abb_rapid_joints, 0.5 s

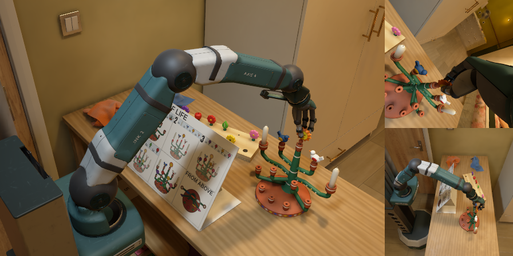R joints 13 34 79 34 -25, 699 -150 262, -8 -24 -97, 99 11 -11, 8, tips 15 35 124, 21 57 125, 4 59 125. Torso joints 638. Base. Camera -211 -673 1015, 52 60 -60, 76 -65 1
MoveAbsJ [13.1,33.6,79.4,33.9,-24.6], vmax, fine, tool0;
g_MoveTo 7.9;
Set_thumb [15.0,35.1,123.8];
Set_index [21.1,57.5,125.1];
Set_middle [4.1,58.6,125.1];
Set_torso [638.1];
Set_base [0.0,0.0,0.0];

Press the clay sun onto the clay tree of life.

MoveAbsJ [13.3,33.0,81.5,31.5,-16.2], vmax, fine, tool0;
g_MoveTo 0.0;
Set_thumb [15.6,46.5,120.0];
Set_index [20.4,49.3,122.0];
Set_middle [4.5,54.3,123.5];
